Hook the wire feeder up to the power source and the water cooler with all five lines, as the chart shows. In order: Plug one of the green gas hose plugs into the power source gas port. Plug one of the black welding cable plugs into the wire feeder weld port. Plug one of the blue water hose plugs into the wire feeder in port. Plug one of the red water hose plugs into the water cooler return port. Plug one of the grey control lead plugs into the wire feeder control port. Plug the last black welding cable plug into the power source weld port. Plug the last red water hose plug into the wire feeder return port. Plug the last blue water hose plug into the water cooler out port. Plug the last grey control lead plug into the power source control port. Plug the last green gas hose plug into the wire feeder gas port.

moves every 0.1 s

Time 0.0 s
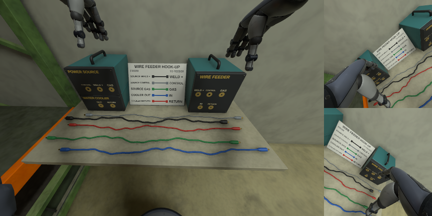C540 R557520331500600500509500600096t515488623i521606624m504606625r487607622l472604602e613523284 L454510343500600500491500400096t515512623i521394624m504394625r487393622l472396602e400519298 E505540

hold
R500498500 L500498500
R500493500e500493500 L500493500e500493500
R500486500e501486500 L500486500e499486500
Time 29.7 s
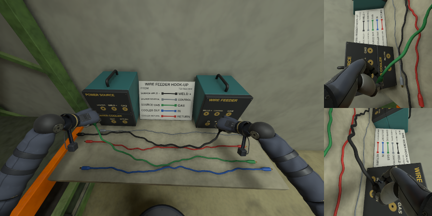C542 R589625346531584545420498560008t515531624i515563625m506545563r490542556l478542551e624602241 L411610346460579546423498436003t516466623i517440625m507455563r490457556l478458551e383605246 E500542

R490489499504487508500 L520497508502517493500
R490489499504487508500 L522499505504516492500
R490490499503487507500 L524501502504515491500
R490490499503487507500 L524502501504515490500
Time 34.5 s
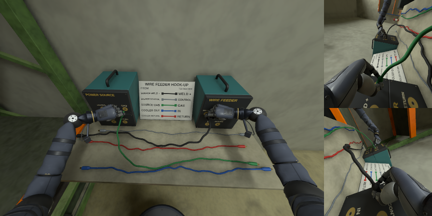C542 R574618364464576554409458500008t516531624i515563625m506545563r490543556l478542551e614605265 L444612364532564570409542502004t515467624i516440625m507455563r490457556l478458551e400616260 E500542

L502499506496497500500
L501499504497498500500t504474489
L500500502
hold
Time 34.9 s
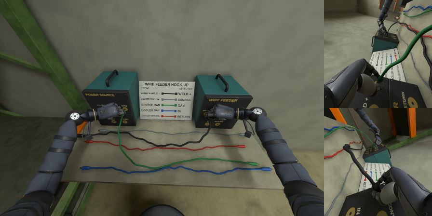C542 R574618364464576554409457500008t516531624i515563625m506545563r489543556l478542551e614605265 L444612366530567568409542498004t516467624i516440625m507455563r490457556l478458551e400615262 E500542

hold
hold
L500500500500501500500
L500500503
L500499507
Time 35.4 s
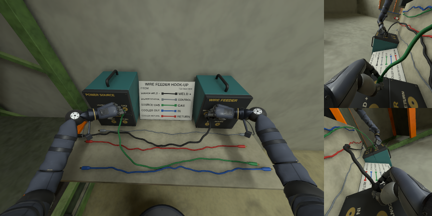C542 R574618364464576554409458500008t516531624i515563625m506545563r489543556l478542551e614605265 L444612367530567568409542499004t516467624i516440625m507455563r490457556l478458551e400615263 E500542

L501499507
L501500505
L500501504500500500500
L499501504t501473488i505525488
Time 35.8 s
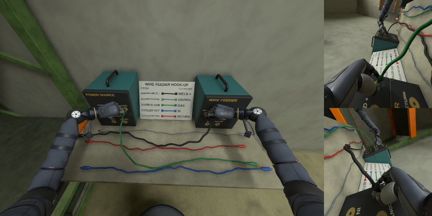C542 R574618364464576554409457500008t516531624i515563625m506545563r489543556l478542551e614605265 L444612368531567567409542499004t518467624i516440625m507455563r490457556l478458551e400614265 E500542

hold
hold
Lt500472487i505527487
Lt500471487i505528486
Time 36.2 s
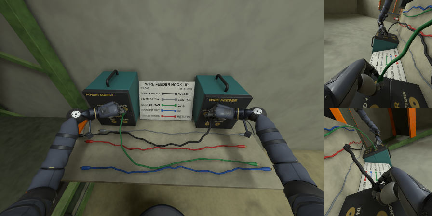C542 R574618364464576554409458500008t516531624i515563625m506545563r489543556l478542551e614605265 L444612368531567567409542499003t518466623i516440625m507455563r490457556l478458551e400614265 E500542

hold
L500500503
L500501502
L501501502
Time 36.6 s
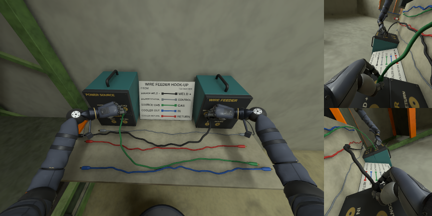C542 R574618364464576554409458500008t516531624i515563625m506545563r489543556l478542551e614605265 L444612368531567567409542499003t517466624i517440625m507455563r490457556l478458551e400614265 E500542

L500500501
Rt500530488i506469486
L500500501
L500499500
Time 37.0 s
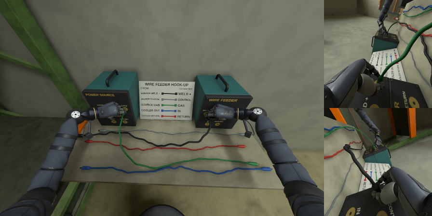C542 R574618364464576554409458500008t515531624i515563625m506545563r489543556l478542551e614605265 L444612367531567568409542499003t517466624i517440625m507455563r490457556l478458551e400614264 E500542

L501498500
L501499501
hold
L501500502
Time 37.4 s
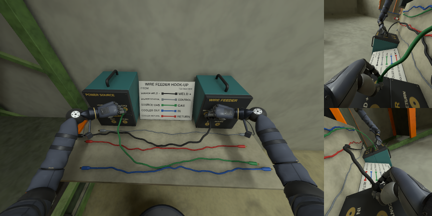C542 R575618364464576554409458500008t515531624i515563625m506545563r489543556l478542551e614605265 L444611368530567568409542499003t514466623i517440625m507455563r490457556l478458551e400614264 E500542

L501500502
L501499502
L500499502
L500500502t504471487
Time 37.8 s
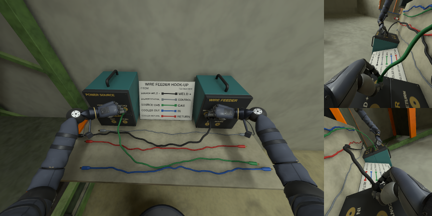C542 R575618364464576554409458500008t515531624i515563625m506545563r489543556l478542551e614605265 L444611368530567567409542499003t515466623i518440625m507455563r490457556l478458551e400614265 E500542

hold
L501499503
L501499503499500500500
L500500503
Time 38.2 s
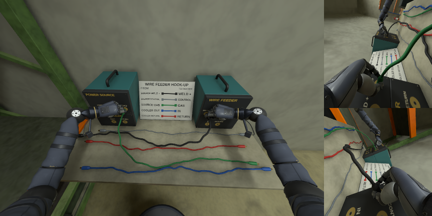C542 R575618364464576554409458500008t515531624i515563625m506545563r489543556l478542551e614605265 L444611369531568567409542499003t515466623i518440625m507455563r490457556l478458551e400614266 E500542

hold
L500500504500499500500
hold
L500501504
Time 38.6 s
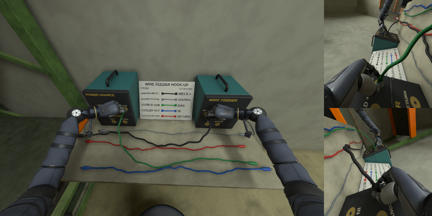C542 R575618364464576554409458500008t515531624i515563625m506545563r489543556l478542551e614605265 L444611369530568567409542498003t515466623i518440625m507455563r490457556l478458551e400614266 E500542

L500501503499500500500
L500500503
L500500504t505471487i504528487
L500501504500499500500
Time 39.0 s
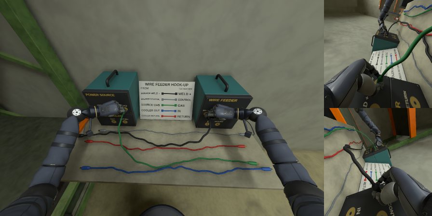C542 R575618364464576554409458500008t515531624i515563625m506545563r489543556l478542551e614605265 L444611370531569566409542498003t516466623i516440625m507455563r490457556l478458551e400613267 E500542

hold
hold
L500501501500500500500
hold
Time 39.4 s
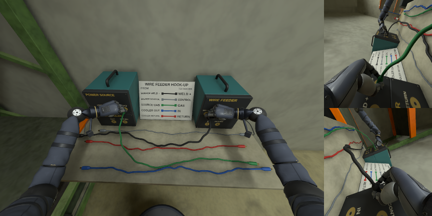C542 R574618364464576554409458500008t515531624i515563625m506545563r489543556l478542551e614605265 L445611369531568566409542498004t516466624i516440625m507455563r490457556l478458551e401613267 E500542

R500500501
hold
hold
R501501504502499500500 L498501505501503500500t503472487i505527487
R501502507505498499500 L497502508502506500500
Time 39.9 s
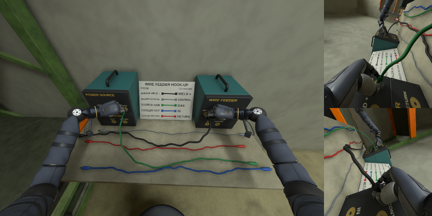C542 R575618364464576555409458499008t515531624i515563625m506545563r489543556l478542551e614605265 L445612370532568566409542500003t517466624i516440625m507455563r490457556l478458551e401613268 E500542

R501502510507498499500 L497503511503507500500
R501502512506498499500 L497503513503507500500t502471487i505528486
R502501513505498499500 L497503514503505500500
R502502514 L498503515502502500500
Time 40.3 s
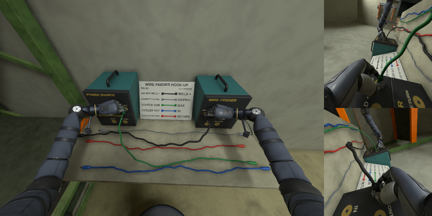C541 R575618367463571560409460492008t518531624i516563625m506545563r489543556l478542551e612606268 L444612373539565565410542512003t519466623i516440625m507455563r490457556l478458551e402612274 E500542

R502502515502500500500 L498504514
R502502514501501500500t500530487i505470486 L497504514
L498504514500499501500
hold
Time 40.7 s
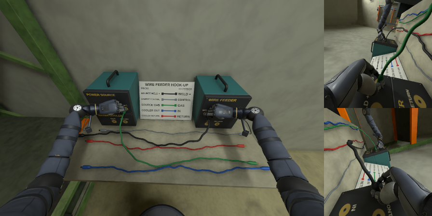C541 R575618369463570561409460491007t521532624i517564625m506545563r489543556l478542551e611606270 L444612374540565565410542514002t521465623i515439625m507455563r490457556l478458551e403611276 E500542

R502503511 L498504513500499500500
R502503511
hold
L499504511500498500500
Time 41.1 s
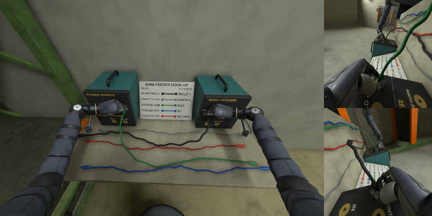C541 R575618369463570561409460491007t521533624i517564626m506545563r489543556l478542551e611606270 L444612374541565564410542514002t522464623i515439625m507455563r490457556l478458551e403611276 E500542

R501502506499503500500 L499504508499496500500
R500502501498505501500 L500503503498494500500
R500501498498505501500 L500502500498494500500
R499500497498504501500 L500502498498496500500
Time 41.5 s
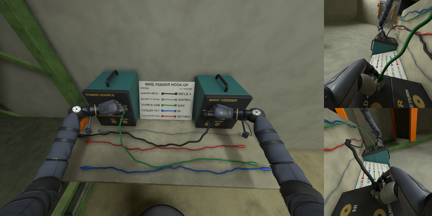C542 R575618366465571561409459496007t519532624i517564625m506545563r489543556l478542551e613607265 L444612372537566565410542508002t520465623i515439625m507455563r490457556l478458551e402612271 E500542

R499500497t501529487
L500501499500499500500
hold
hold
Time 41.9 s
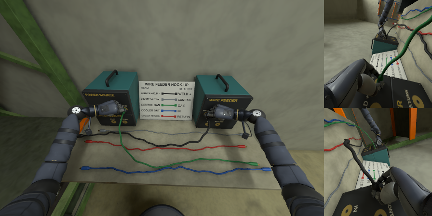C542 R575618366466571561409458499007t517532624i517564625m506545563r489543556l478542551e613607263 L444612371536566566410542506003t519465623i515439625m507455563r490457556l478458551e401612269 E500542

Rt503523491i503476490 Lt501479492i504523491
Rt501508498i501491498 Lt500493498i501508498
Rt500499500i500501500 Lt500501500i500499500
Rt500498500i500502500 Lt500502500i500498500
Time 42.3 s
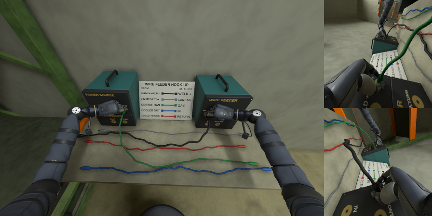C542 R575618366466571561409458499010t517530624i517566626m506545563r489543556l478542551e613607263 L444612371536566566410542506005t518467624i515437625m507455563r490457556l478458551e401612269 E500542

R500500498t500497500i500503500 Lt500503500i500497500
Rt500497500i500503500 Lt500504500i500497500
Rt499491500i500508500m500499505r500498503l501498504 Lt499508501i500493500m500501505r500502503l500502504
Rt498492500i499506500m500500506r501497504l500499503 Lt498507501i500495500m500501504r500503504l500501503
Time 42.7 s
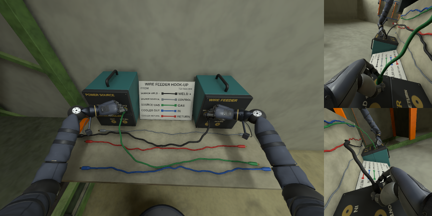C542 R575618365466572561409458499019t517524624i517572626m506544566r490542558l478541553e613607263 L444612371535567566410542506014t518473624i515431625m507456565r490458558l478459552e401612269 E500542

Ri499503500m500500506r500498506l501498506 Lt498505501m500500506r500502506l501502506
Rm500500506l500499503 Lt498503500m500500506
Rm500499505r500500502l500500503 Lm500500506l500500503
R501498498r500500502l500500502 L498498498t499501500m500500502r500500502l500500502
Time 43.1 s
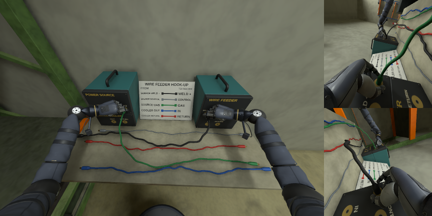C542 R575618365466572561409458498023t516520624i516573626m506543573r490540563l478540557e613607263 L444612371535567566410542506018t516477624i515430625m507456572r490459563l478460557e401612269 E500542

R502496495m500500502r500500502 L497496495m500500502r500500502l500500502
R505493490500501499500r500500502 L495494490500499500500m500500502r500500502
R508491486500502499500r500500502l501500501 L493491486499498500500r500500502
R512492482499505499500r500500502 L488492485499495501500
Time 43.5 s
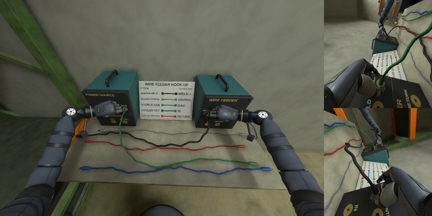C542 R577615361467572561409459500023t516520624i516573626m506543574r490540565l478539558e616606259 L442609367534567566409542504019t516477624i515430625m507457574r490460565l478460559e399612266 E500542

R517494480499508498500l501500501 L484496486499491502500
R522499479499512497500 L481501489497488503500
R525503480498515496500 L478504492497485504500
R527505480497516495500 L476505493497483505500
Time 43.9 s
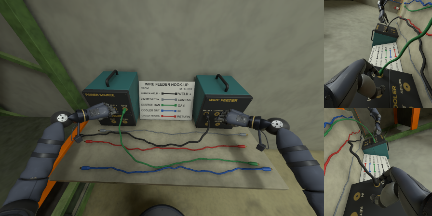C542 R588615351485575564409464520023t516520624i516573626m506544574r490540566l479539559e622604244 L431610362516571568409537483019t515477624i515430625m507457574r490460566l478460559e393612256 E500542

R527505481497516495500 L476507493497483505500
R527506481497517495500 L476507494497483504500
R527506481498517495500 L476507494497482504500
R527506481498516494500 L476507494497482505500
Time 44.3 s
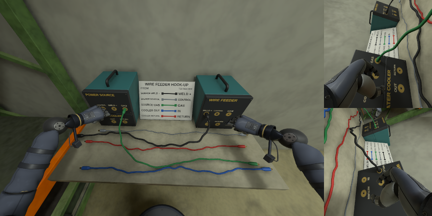C542 R600617344504578563414471541023t516520624i516573626m506544574r490540566l479539559e626600229 L421613359496574567413531460019t515477624i515430625m507457574r490460566l478460559e390611247 E500542

R527506481497517494500 L476507494496483505500
R528506481497517495500 L476507495496483504500
R528506481497517495500 L476508495497482504500
R527506482497517495500 L476507495497482505500
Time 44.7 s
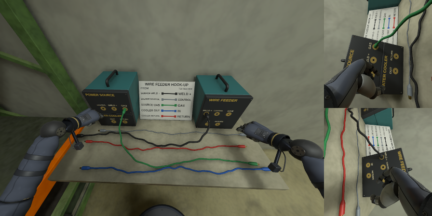C542 R613620335526579556425480563023t516520624i516573626m506544574r490540566l479539559e625598217 L409616357474577559426523437019t515477624i515430625m507457574r490460566l478460559e390612243 E500542

R527507482497517495500 L476508495496482505500
R525509481497517494500 L478510494496482505500e514512499
R522511480497517494500 L481513494497483505500e517514500
R518514477497517495500 L485517493497483505500
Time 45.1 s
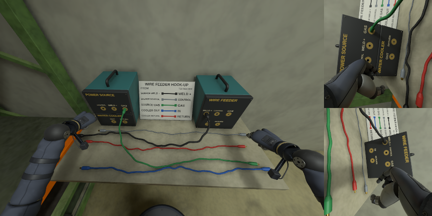C542 R625624326545578543443488582023t516520624i516573626m506544574r490540566l479539559e618603209 L398620354454577545444514418019t515477624i515430625m507457574r490460566l478460559e395617242 E500542

R514517476497517495500 L488520493496482505500
R511520475497517495500 L490522493496482505500
R509521475497517494500 L491524493497483505500
R509521475497517494500 L491525492497483505500
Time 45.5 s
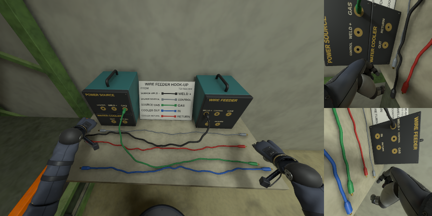C542 R631633312562575523469496595023t516520624i516573626m506544574r490540566l479539559e605612202 L392631349438575524470506405019t515477624i515430625m507457574r490460566l478460559e405623242 E500542

R509520475498517495500 L491525492496483505500
R508518478498515495500 L493522493497484504500
R507516481497512496500 L494518494498486504500
R505511487498509497500 L495513496498491503500
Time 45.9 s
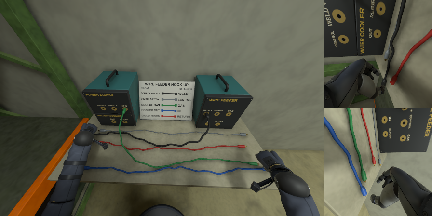C542 R635640302569572507490500599023t516520624i516573626m506544574r490540566l479539559e591619199 L388640346430571506492501400019t515477624i515430625m507457574r490460566l478460559e415628243 E500542

R504507492499506498500 L497508498498495502500
R502503496 L498504499499497501500
hold
hold
hold
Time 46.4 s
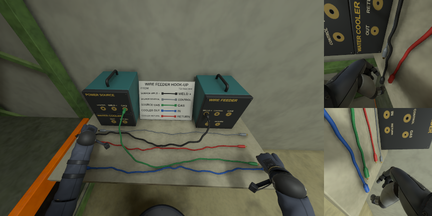C542 R636641301571571504493501600023t516520624i516573626m506544574r490540566l479539559e588621199 L388642345429571502496499400019t515477624i515430625m507457574r490460566l478460559e416629244 E500542

L500500500
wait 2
R503504501500502500500t500502500i500496499 L500504499
R507509502500504500500t500509499i500489498m500500498r500500498l500500499 L500509499
R510514503501505500500t500503500i500496499m499500500r500500499l500499500 L499515499500499499500
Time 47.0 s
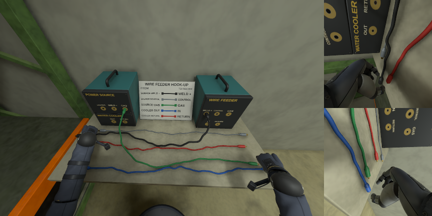C542 R637643301571571502496501600019t516523624i516569625m506544574r490540566l479539559e587622201 L388644345429571502496499400019t515477624i515430625m507457574r490460566l478460559e417629243 E500542

R512517504501505500500t500510498i501490498m500500498r500500498l500500499 L499518499
R508518503500504500500t499497501i499504501m500500501r500500501l500500501 L500517499
R504517501 L500515500
R501513500 L500510500501500500500
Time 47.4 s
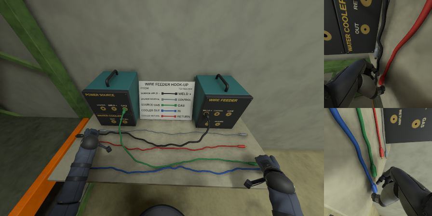C542 R641652302571571498502500600017t515524624i515569625m506543574r490540566l479539560e584624204 L387652345430571502497500400019t515477624i515430625m507457574r490460566l478460559e418630242 E500542

R500507500t500498500 L500506500
R500503500i500501500 L500503500
hold
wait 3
Rt501505500i500495500 Lt500495500i500505500
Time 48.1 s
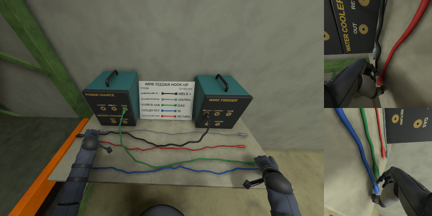C542 R641653302571571499502500600019t515523624i515570625m506543574r490540566l479539560e584625204 L387653345430571502497500400019t515477624i515430625m507457574r490460566l478460559e419630241 E500542

hold
Rt500505500i500495500 Lt500495500i500505500
Rt500505500i500495500 Lt499495500i500505500
Rt500504500i500495500 Lt499496500i500505500
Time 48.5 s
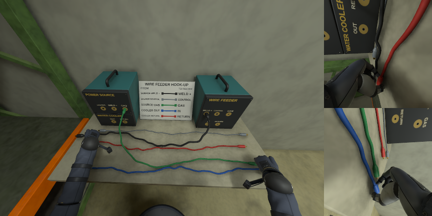C542 R641653302571571499502500600011t515528624i515565626m506543574r490540566l479539560e584625204 L387653345430571502497500400010t515471625i515435626m507456574r490460566l478460559e419630241 E500542

Rt500504500i500495500 Lt499496500i500505500
Rt501504500i501494500 Lt500495500i500506500
Rt501500500i500497500 Lt501495499i501505499
Rt501511497i502488496m500500499r500500499l500500499 Lt502484494i503516494m500500498r500500498l501500499
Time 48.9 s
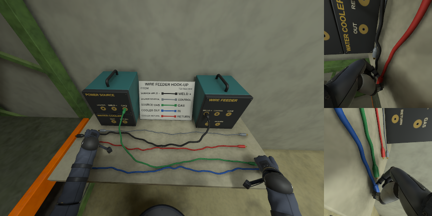C542 R641653302571571499502500600007t515531625i515561626m506543574r490540566l479539560e584625204 L387653345430571502497500400006t515468625i515439626m507456574r490460566l478460559e419630241 E500542

Rt502523491i504478490m500500497r500500497l501500497 Lt503473488i505526487m500500497r500500497l501500497
Rt502524491i504478490 Lt504470486i506529485m500500497
Rt501515495i502487495m500500497r500500497l501501497 Lt504469487i505529486m500500497r500500497
R500498500t501513496i502488496m500500497r500500497l501500497 L501498500499501500500t504470487m500500497r500500497l500500498
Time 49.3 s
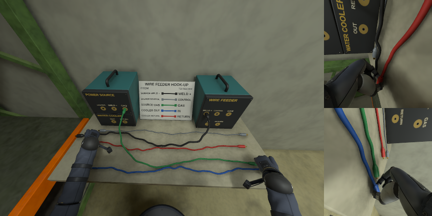C542 R641653302571571499502500600004t515532624i516559625m506544571r490540563l479539557e584625204 L387653345430571502497500400003t515467624i516441625m507456571r490460563l479460556e419630241 E500542

R500495501m500500497 L501495499498502500500m500500497l500500498
R497489503m500500497r500500497l500500498e499502504 L502491500497505500500m500500497r500500497l500499498
R492483505 L504486500496508499500
R485477507498498501500i502487495m500500497r500501497l500500498 L507483500494510498500m500500497r500499497l500499498
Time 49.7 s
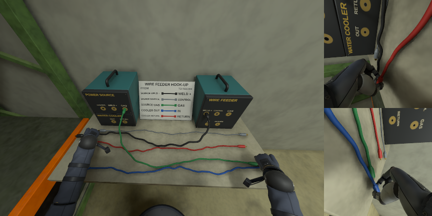C542 R639648303571571499502500600005t515532624i516560625m507544568r490540560l479540554e583625205 L388649345430571504489496401003t515467624i516440625m507456567r490460559l479460554e415628241 E500542

R477473508497495501500 L510482500494512498500
R473474510497493501500t502515495i503485494m500500497r500501498l500501498 L513484501494514499500m500500497l500499498
R472477512496490501500t501513496i502487496m500500497 L515487502495515499500r499499499
R475482516496487501500m500501498r500501499 L517490503495515499500
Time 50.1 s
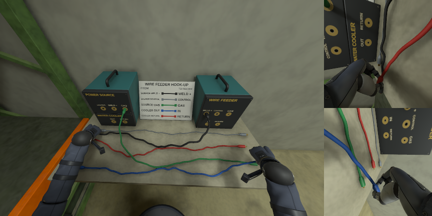C542 R628637308570572503491505599005t515532624i516559625m507544564r490541557l478540552e589625209 L394642345433573512469487406003t515467624i516440625m507456564r490459557l478458552e407625243 E500542

R481487519496485502500t502515495i502486495m500501498l500501499 L518491502495515499500m500499499r499499499
R485491521496484502500t502518494i503482493r499501499 L519492502496515499500
R489494523497483501500t503521492i504479491r499501499 L519491503496516499500
R490495524498483501500t503523491i504477490r500501499 L518492503496516499500
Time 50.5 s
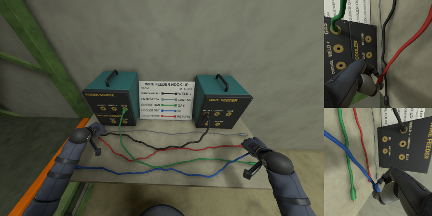C542 R621633318567573515467511594005t515532624i516559625m507545562r490542556l478541551e600621215 L403638347438575523447481417004t515467624i516440625m507455563r490458556l478458551e402621244 E500542

R490495523498483502500t504526489i505474488 L517492503496515499500
R489495523497483502500t504528488i503471486r500501500 L517493502497514498500
R490494523497482501500 L517496502499514496500
R490494523497482501500 L516499502502514495500
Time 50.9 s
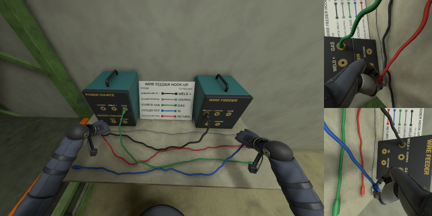C542 R617631327560575527446513583004t514533624i516559625m507545562r490543556l478541551e611615223 L410636348444577532432479430004t515467624i516440625m507455563r490458556l478458551e397618247 E500542

R490494523498483502500 L515502502503514494500e497499493
R489496521499483503500 L514504502504513493500
R488499518499483504500e509492516 L514505501504513492500
R487503514501484505500e504496510 L514504501505513491500
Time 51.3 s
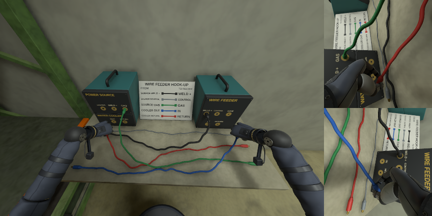C542 R611630339547578541424514563004t514534624i516560625m507545562r490543556l478541551e617610232 L418637349463580547415491447004t515467624i516440625m507455563r490458556l478458551e396617243 E500542

R485506510504486507500t505524490i504474488 L514505502505513491500
R483509506505487510500t505522492i504477490 L514505502505513492500
R482512504505487511500t504519493i503480491r500500499 L514505502505513492500
R483513503506487511500t503515495i503484494 L513505502504513492500
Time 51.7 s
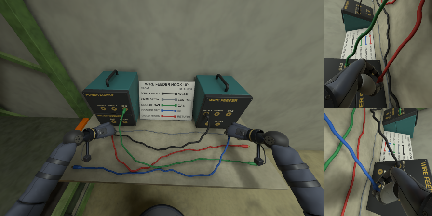C542 R602634343527580554411499546004t516533624i516560625m507545562r490543556l478541551e617611232 L425640351483579559406506465004t515467624i516440625m507455563r490458556l478458551e394616241 E500542

R483513503506487511500t502512496i502487495 L512505503504513491500
R483512504506487511500 L511505504504512491500
R483512505506487511500 L510504506504511490500
R485511508506488511500 L508503509504511489500
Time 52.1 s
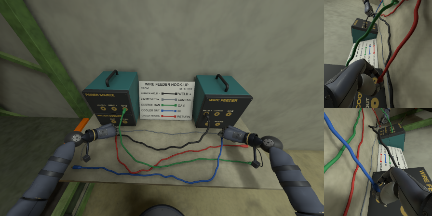C542 R594639345502577564406480526005t516532624i516560625m507545562r490543556l478541551e613614233 L431642353506576564404521484004t515467624i516440625m507455563r490458556l478458551e395616243 E500542

R487509511505488512500 L505503511503511488500
R489506513504488511500 L504502512502510489500
R492504515503490510500 L504501511502509490500
R495502513502493509500 L503501508502507492500
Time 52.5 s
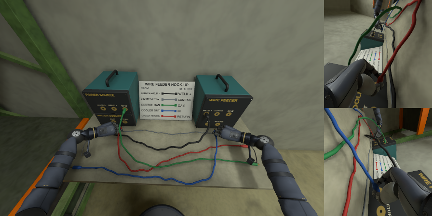C542 R588642351478570568407463508005t516532624i516560625m507545562r490543556l478541551e608618243 L434642358528571565407538500004t515467624i516440625m507455563r490458556l478458551e400618251 E500542

R497501508501495506500 L502500505501504495500
R498500504501497503500 L501500502501503498500
hold
L500500500500500500500
